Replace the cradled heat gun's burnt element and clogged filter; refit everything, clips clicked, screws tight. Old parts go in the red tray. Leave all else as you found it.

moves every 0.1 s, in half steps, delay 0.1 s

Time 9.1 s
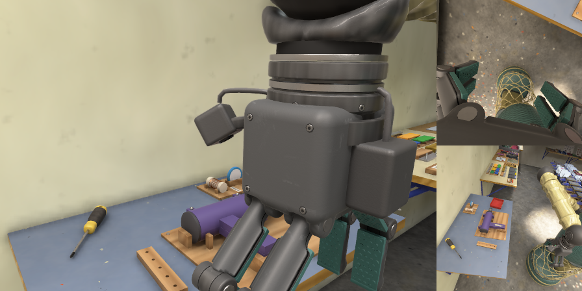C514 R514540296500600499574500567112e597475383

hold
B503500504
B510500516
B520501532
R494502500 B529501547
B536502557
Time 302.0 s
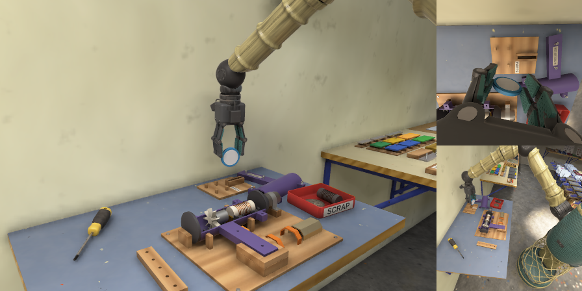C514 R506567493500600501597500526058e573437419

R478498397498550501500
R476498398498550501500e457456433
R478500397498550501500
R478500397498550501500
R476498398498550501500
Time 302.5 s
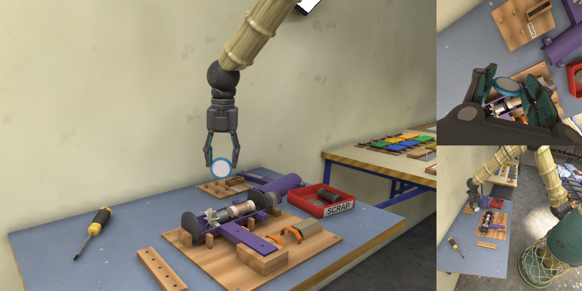C514 R501567465500600501598500479058e560425399

R475498396498550501500
R475498396498550501500
R478500397498550501500e454478414
R478500402498550501500e458482417
R482508413500544500500e460490429
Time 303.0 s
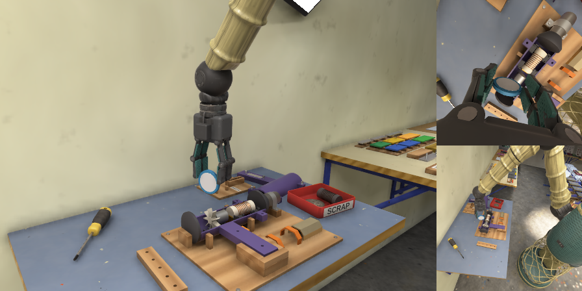C514 R495567438500600500577500437058e546418375

R484518431500534500500e464498447
R492526460498518501500
R497524486498506501500
R500518500
R500512500
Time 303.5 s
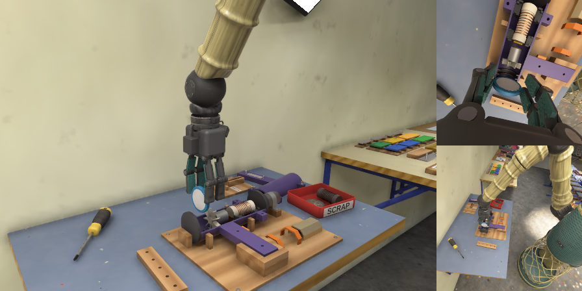C514 R492572426500600500562500422058e540419369

hold
hold
hold
hold
hold
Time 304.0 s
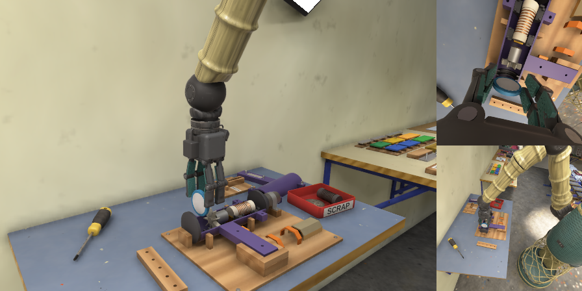C514 R492573426500600500562500422058e540419370

hold
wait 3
R499508498
R499516498
R499524498
R500526500
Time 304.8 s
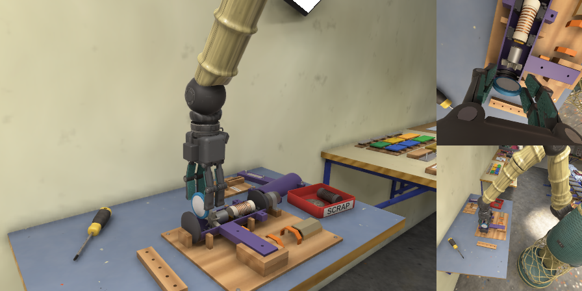C514 R492576426500600500562500422058e538421371

R500526500
R500524500
R499522498
R499518498
hold
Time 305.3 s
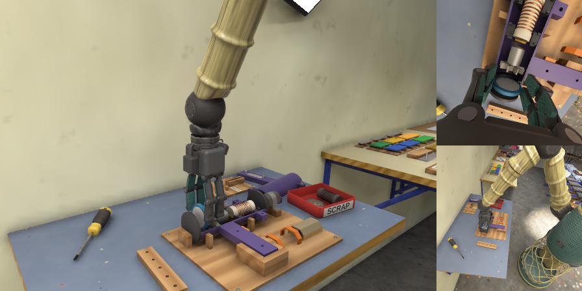C514 R492582426500600500562500422058e535424374

hold
hold
R502500499
R502504499
R500508500
R500512500
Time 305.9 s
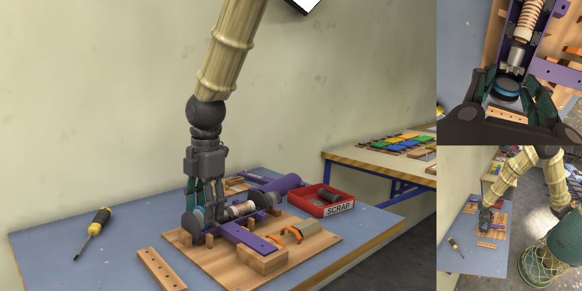C514 R492583426500600500562500422058e535425375

R500512500
R499510498
R499510498
R501510497
R502510499
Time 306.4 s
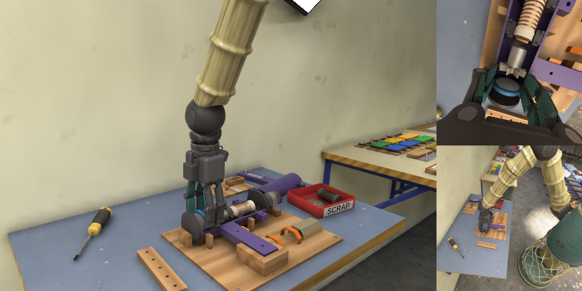C514 R492586426500600500562500422058e534426376

R500510500
R499496498
R499496498
hold
hold
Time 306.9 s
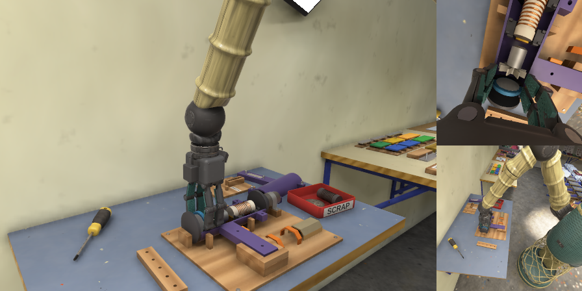C514 R492586426500600500562500422058e533427376

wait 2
R500502500
R500506500
R500510500
R501510497
R501512497
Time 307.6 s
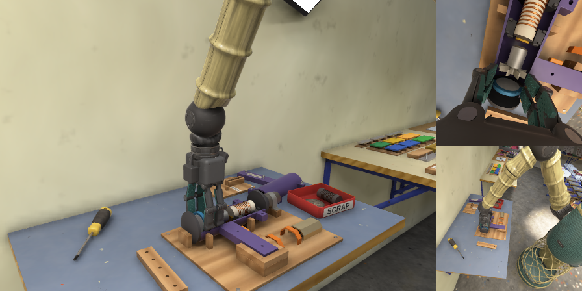C514 R492587426500600500562500422058e533427377

R501512497499500498500
hold
hold
R501506497
R501502497499500498510
R501500497499500498508
